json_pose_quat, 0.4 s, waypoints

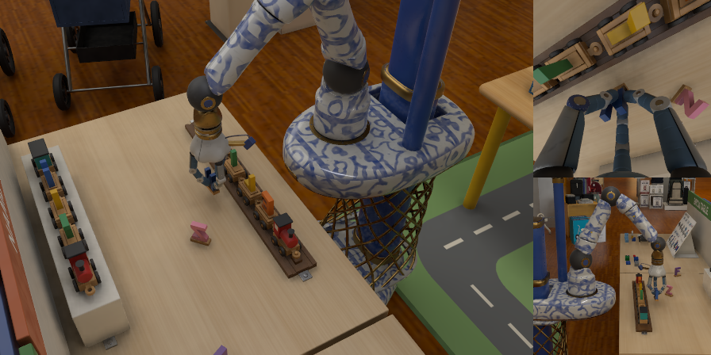R 438 26 889, 0 0 -100, 83 55 0, 11, tips 0 -15 146, 10 6 146, -12 7 147. Base. Camera 765 905 1796, -34 -63 -70, -88 47 0
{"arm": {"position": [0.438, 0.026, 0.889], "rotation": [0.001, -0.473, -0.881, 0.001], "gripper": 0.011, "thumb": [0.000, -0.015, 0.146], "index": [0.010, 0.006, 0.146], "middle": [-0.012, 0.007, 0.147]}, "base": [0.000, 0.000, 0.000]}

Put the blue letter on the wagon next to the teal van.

{"arm": {"position": [0.399, -0.043, 0.931], "rotation": [0.077, -0.491, -0.868, 0.015], "gripper": 0.000, "thumb": [0.000, -0.010, 0.144], "index": [0.006, 0.004, 0.144], "middle": [-0.006, 0.001, 0.143]}}
